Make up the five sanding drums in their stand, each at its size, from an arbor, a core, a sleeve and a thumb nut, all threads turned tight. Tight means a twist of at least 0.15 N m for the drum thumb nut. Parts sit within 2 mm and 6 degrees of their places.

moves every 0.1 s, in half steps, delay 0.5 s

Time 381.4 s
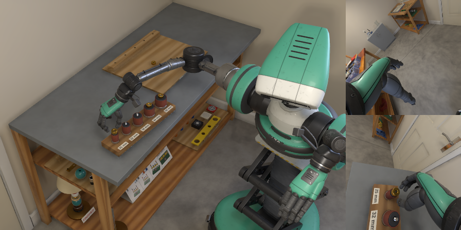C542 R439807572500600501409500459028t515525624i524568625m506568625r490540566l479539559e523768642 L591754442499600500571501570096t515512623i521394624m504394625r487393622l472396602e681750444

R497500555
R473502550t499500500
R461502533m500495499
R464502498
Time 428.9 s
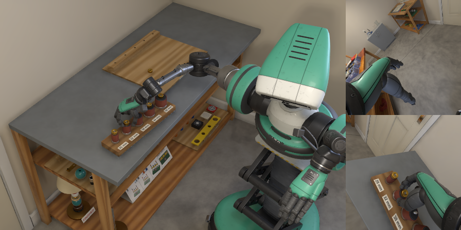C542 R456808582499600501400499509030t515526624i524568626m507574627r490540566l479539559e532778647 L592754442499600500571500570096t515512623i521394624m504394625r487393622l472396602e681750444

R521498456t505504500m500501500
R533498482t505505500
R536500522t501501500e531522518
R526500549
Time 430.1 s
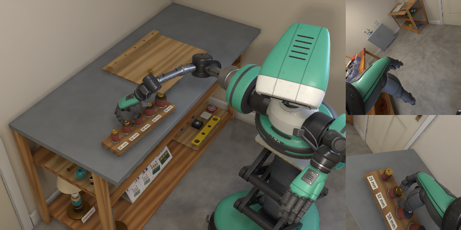C542 R454808587500600501400500510029t515525624i524569626m506569625r490540566l479539559e534780648 L592754442499600500571500570096t515512623i521394624m504394625r487393622l472396602e681749444

R500500500500464500500
R500500500499464502500e516504509
R500500500497464500500
R500500500498462499500
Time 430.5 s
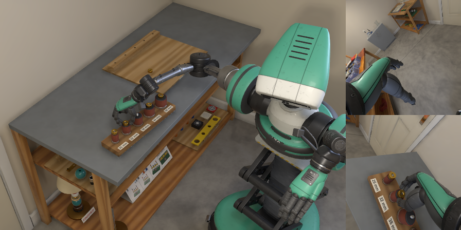C542 R453808583500600502400500502027t515525624i524568626m506568625r490540566l479539559e532778647 L591754442500600500571500570096t515512623i521394624m504394625r487393622l472396602e681749444

R499498502500462500500
R499498502500464500500
R500498500500464500500
R501500498500466500500
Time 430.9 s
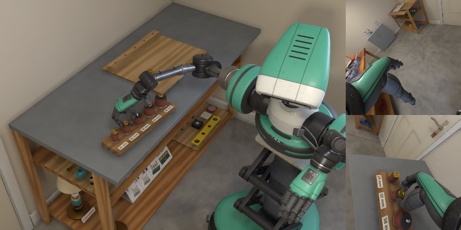C542 R453808583500600502403500476027t515525624i524568626m506568625r490540566l479539559e535780648 L592754442499600500571500570096t515512623i521394624m504394625r487393622l472396602e681750444

R500500500500478500500
hold
hold
hold
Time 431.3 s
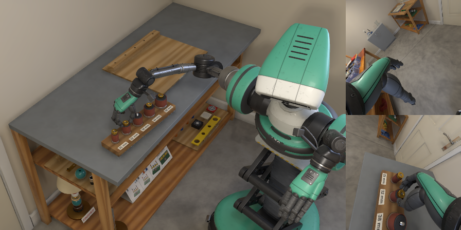C542 R453808583500600501413500451027t515525624i524568626m506568625r490540566l479539559e536781648 L592754442499600500571501570096t515512623i521394624m504394625r487393622l472396602e681750444

R500500500500488500500
R500500500500478500500
hold
R502500501500494500500
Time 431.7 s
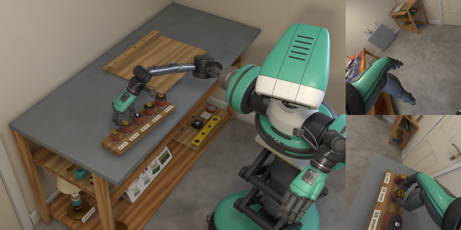C542 R453808583500600501422500438027t515525624i524568626m506568625r490540566l479539559e536782648 L591754442499600500571500570096t515512623i521394624m504394625r487393622l472396602e681750443

hold
hold
hold
hold
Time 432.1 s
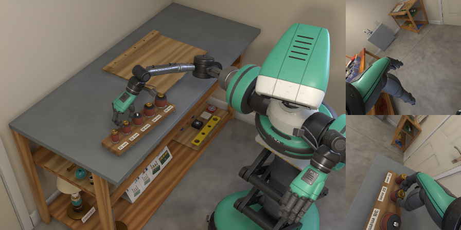C542 R453808583500600501427500432027t515525624i524568626m506568625r490540566l479539559e535782648 L592754442499600500571500570096t515512623i521394624m504394625r487393622l472396602e681750444

hold
Rt500504500i500494500m500495500
R499500502
Ri500494500m500495500
R499502502500502500500t499499500i500499500m500495500
R500502500500514500500m500495500
R502502501500526500500t500506499i499496499m500498499r500500499
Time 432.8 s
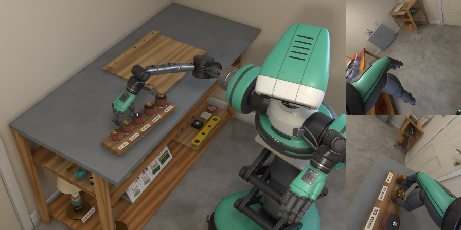C542 R453808583500600501428500430027t515525624i524568626m506568625r490540566l479539559e535782648 L591754442499600500571500570096t515512623i521394624m504394625r487393622l472396602e681750444

R502502501500536500500t501508498i499495498m500498498r500500498l500500499
R500502503500538500500t501509498i499495499r500500497l500500498
R502500501500540500500m499496498r500500497
R502500501500538500500t501509498i499495498m499495498r500500497l500500498
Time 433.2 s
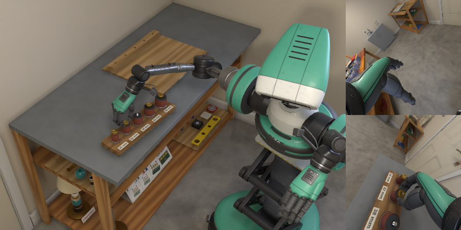C542 R453808583500600501428500430020t515528624i524563626m506563625r490540566l479539559e535782648 L592754442499600500571500570096t515512623i521394624m504394625r487393622l472396602e681750444

R502500501501536498500t502510498i499494498l500501498
R500500500501536498500t502511498i499493498m500494498r500501498l500501498e491488498
R502500501500534500500t503511497r500501498l500501498
R502502501502528501500t503512497i499492498m500493498
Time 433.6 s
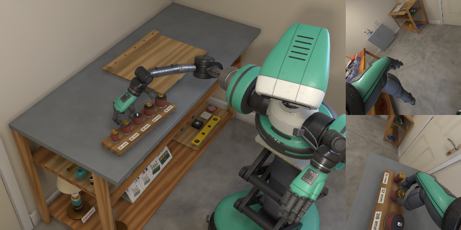C542 R453808583499600501415500448019t514528624i524562625m507563625r490540565l479539558e536782648 L592754442499600500571500570096t515512623i521394624m504394625r487393622l472396602e681750444

R500502503500518500500t504514496i498492497r500501498
Rt505514496i498491497m500492497l500500499
Rt505515496
Rt506516495i498491497m500491497r499500499l500500499
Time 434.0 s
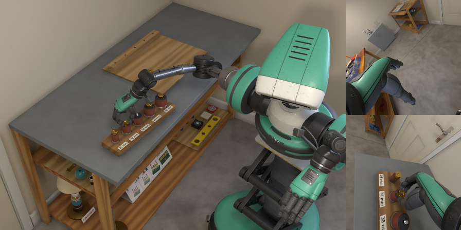C542 R453808583500600501404500472018t513529624i524562625m506563625r490540562l479540556e535781648 L592754442499600500571500570096t515512623i521394624m504394625r487393622l472396602e681750444

Rt506518495i497490497l500501499
Rt506519494i497489496m499490496r500501498
hold
Rt507521493i498488496m499489496l501500499
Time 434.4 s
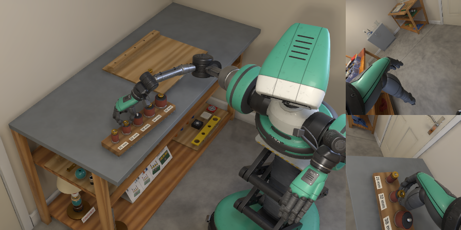C542 R453808583499600501401499486017t512530624i524561625m506563625r490542560l478540554e534780648 L592754442499600500571500570096t515512623i521394624m504394625r487393622l472396602e681750444

R500502503501500498500
R500502503501502498500t507523492i497487495m500489496r499500499l500500498
R500502503500514500500
R500502503500526500500
R502502501501532498500
R500502503501528498500
R500502503500518500500t509523492r500501499
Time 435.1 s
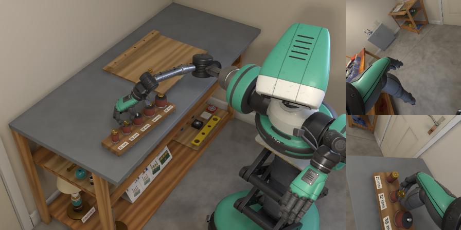C542 R453808583500600501401500486016t513530624i525561625m506561624r490543557l479541552e534780648 L592754442499600500571500570096t515512623i521394624m504394625r487393622l472396602e681750444

hold
hold
hold
Rt511523491i497487495
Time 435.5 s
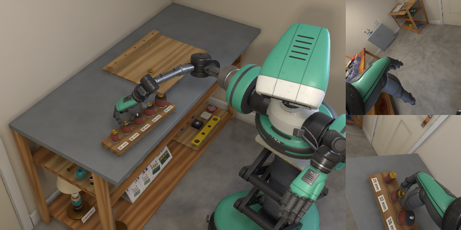C542 R453808583500600502400499503016t512530624i524561625m507562624r489542557l478541551e532779647 L592754442499600500571500570096t515512623i521394624m504394625r487393622l472396602e681750444

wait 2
R502502504500510497500
R502502504500520497500
R500502503501524498500
R502502504501522498500e486482495
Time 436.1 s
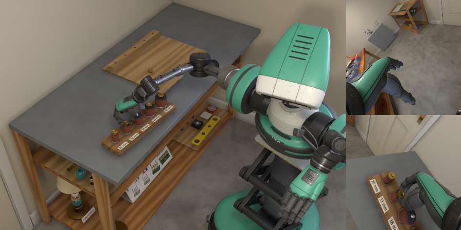C542 R453808583499600502400499508016t512530624i524561625m507562624r490543556l478541551e531778646 L592754442499600500571500570096t515512623i521394624m504394625r487393622l472396602e681750444

R502502504
Rt511523492i497486495
hold
hold
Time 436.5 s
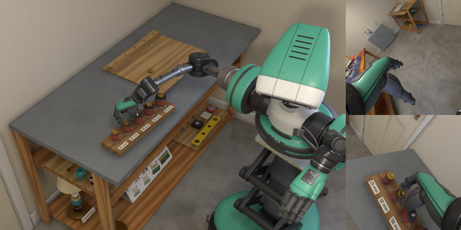C542 R453808583500600501401499516016t513530623i524561625m507562624r490543556l478541551e530777646 L592754442499600500571500570096t515512623i521394624m504394625r487393622l472396602e681749444

R502502504500502500500
hold
Rt512524491
hold
Rt509518494i498489496m499492497
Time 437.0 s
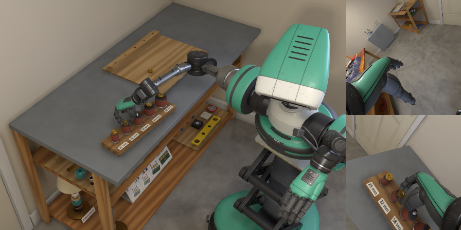C542 R453808583500600502403499523016t513530624i524561625m507562625r490543556l478541551e528775645 L592754442499600500571500570096t515512623i521394624m504394625r487393622l472396602e681750443

R502500501t503506499i499496499m500497499
R500496500t499500500i500501500m500501500
Rt499499500m500501500
Rt500498500i499502500m500502500
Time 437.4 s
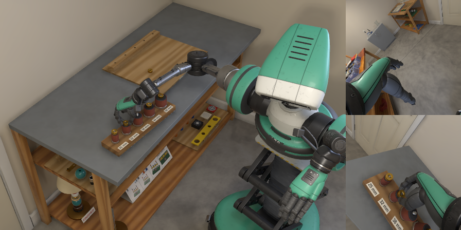C542 R453808583499600502403499523016t513530624i524561625m507562625r490543556l478541551e528775645 L592754442499600500571500570096t515512623i521394624m504394625r487393622l472396602e681750443

Rt501498500i499502500m500502500
Rt501497500i500503500m500503500
hold
Rt500499500i500503500r500499501l500500501
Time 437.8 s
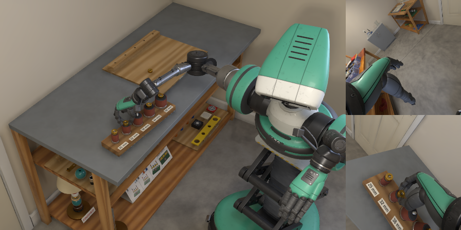C542 R453808583500600502403499524019t512529624i525562626m507563625r490543556l478541551e528774645 L591754442500600500571500570096t515512623i521394624m504394625r487393622l472396602e681750443

Rt501500500m500501500r500498503l501499504
Rr501497505l500499503
Rt502500500r500499506l501498505
Rr500499504l500500503
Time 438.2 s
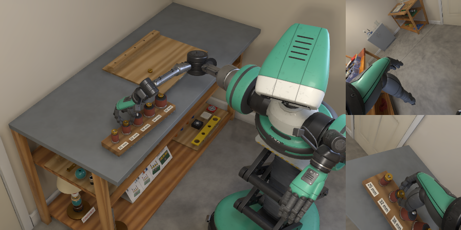C542 R453808583500600502403499524024t513526624i524565626m507566625r490543556l478541551e528774645 L591754442499600500571501570096t515512623i521394624m504394625r487393622l472396602e681750443

Rt501502501i500496500m500498501r500500505l501499505
R501500498498500499500t500504501i500494500m500496501
R501502498498498499500t500504500i500494500m500495500r500500503
R502500501498490499500t500506500i500494500m500494500
R502500501500482500500t500502499i499498499m500498499
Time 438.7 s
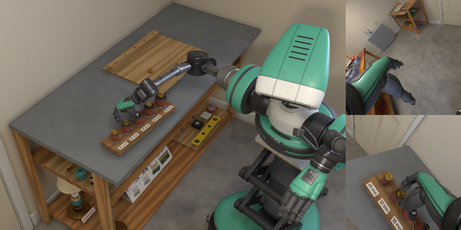C542 R453808583500600502403499524027t514525624i524568626m507567625r490540561l478540554e528774645 L592754442499600500571500570096t515512623i521394624m504394625r487393622l472396602e681750443

R502500501500478500500t501507498i499496498m499497498r500500499l500500499
R500502500500476500500t501511497i499495498m499495497r500500497l500500497
R500500500500476500500t501513497i499493498m499494498l501500497
R500500500500480500500t500512497m500494498r500500497
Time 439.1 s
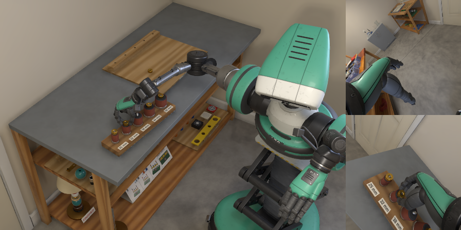C542 R453808583500600501403500523021t515528625i524563626m507564626r490540566l479539559e528774645 L592754442499600500571500570096t515512623i521394624m504394625r487393622l472396602e681750443

R502500501500488500500r500500497l501501497
hold
Rt499508498i499495499m500496499r500500497
R500500500r500500497l500500498
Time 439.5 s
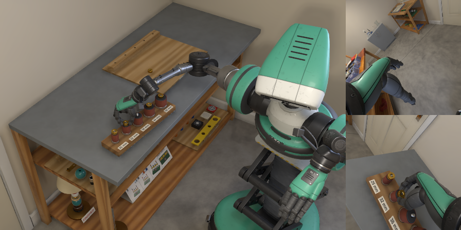C542 R453808583500600501400500509019t516529624i524563625m506563625r490540565l479539558e530777646 L591754442499600500571500570096t515512623i521394624m504394625r487393622l472396602e681750443

Rl500500498
Rr500501498l500501498
Rt499506499i499496499m500497499
Rt500502500i500499500m500499500r500500501l500500501
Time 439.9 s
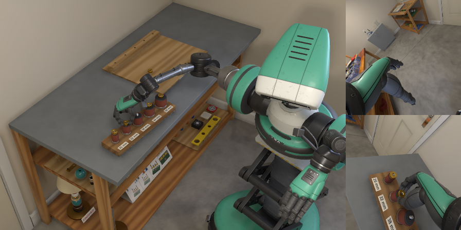C542 R453808583500600501400500499018t516530624i524562625m506563625r490540561l479540554e532778647 L592754442499600500571500570096t515512623i521394624m504394625r487393622l472396602e681750443

R500498500t500499500i500501500m500501500
Ri500501500m500502500
Rt500498500i500502500m500502500
R500498500t500498500i500503500m500503500
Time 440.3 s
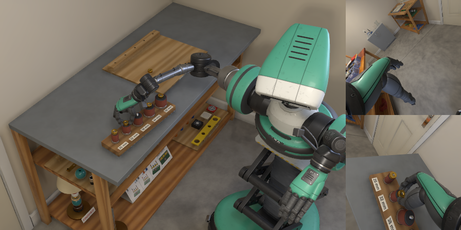C542 R453808583500600501400500499018t515530624i524562626m506563625r490541558l479540552e532778647 L592754442499600500571500570096t515512623i521394624m504394625r487393622l472396602e681750443

R502494501t500495500i500507500m500505500r500500501l500500501
R501474506t500493500i500508500m500507500r500500503l500500502
R502458517500498500500t500495500r500500504
R507468550500494500500r500500504l500500502
R515490586498490499500e559538524
R519506609498486499500r500500502l500500502e575546526
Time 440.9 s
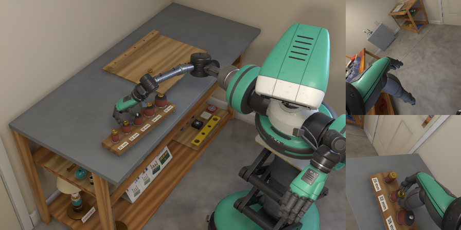C542 R453808583500600501400500499024t515527625i524566626m506566626r490540559l479540553e532778647 L592754442499600500571500570096t515512623i521394624m504394625r487393622l472396602e681750443

R518510613500486500500r500500502
R518512613503486500500l500500502
R519512612501486498500
R519512612500486500500l501499502
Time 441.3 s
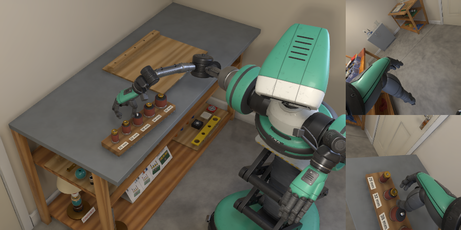C542 R454802590500600501400500497036t515521625i524573626m506573626r490540564l478540556e534780647 L591754442499600500571500570096t515512623i521394624m504394625r487393622l472396602e681750443

R518512613500486500500
R516512612500486500500
R518512610500486500500
R518512610502486501500e524500505
